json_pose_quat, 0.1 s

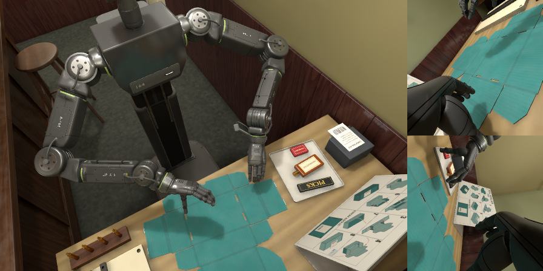R 563 -74 997, 70 4 -72, 26 92 31, 81, tips 13 -10 103, 18 89 104, 3 90 105, -11 90 102, -24 88 86. L 505 173 917, 6 -4 -100, -81 58 -7, 81, tips 13 10 103, 18 -89 104, 3 -90 105, -11 -90 102, -24 -88 86. Base. Camera 887 -135 1818, -55 20 -81, 47 88 -10
{"right": {"position": [0.563, -0.074, 0.997], "rotation": [0.364, 0.182, 0.908, 0.097], "gripper": 0.081, "thumb": [0.013, -0.010, 0.103], "index": [0.018, 0.089, 0.104], "middle": [0.003, 0.090, 0.105], "ring": [-0.011, 0.090, 0.102], "little": [-0.024, 0.088, 0.086]}, "left": {"position": [0.505, 0.173, 0.917], "rotation": [0.015, -0.456, 0.889, -0.031], "gripper": 0.081, "thumb": [0.013, 0.010, 0.103], "index": [0.018, -0.089, 0.104], "middle": [0.003, -0.090, 0.105], "ring": [-0.011, -0.090, 0.102], "little": [-0.024, -0.088, 0.086]}, "base": [0.000, 0.000, 0.000]}

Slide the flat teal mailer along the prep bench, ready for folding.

{"right": {"position": [0.520, -0.082, 0.931], "rotation": [0.112, 0.361, 0.924, 0.065]}}
